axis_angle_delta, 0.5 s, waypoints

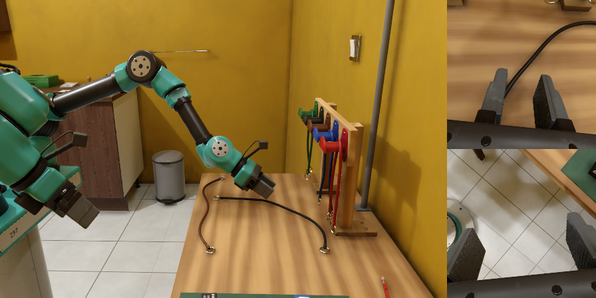R 483 -393 194, 45 34 -83, 77 -61 17, 94. L 859 12 55, 81 -13 -58, -16 -99 0, 32. Camera 816 -945 514, -9 94 -33, 100 9 -1

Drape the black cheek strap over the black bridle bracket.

right position: 0.0 0.0 0.0
left position: 3.7 -1.8 -0.2; rotation: -0.04 -0.09 -1.00 6.0
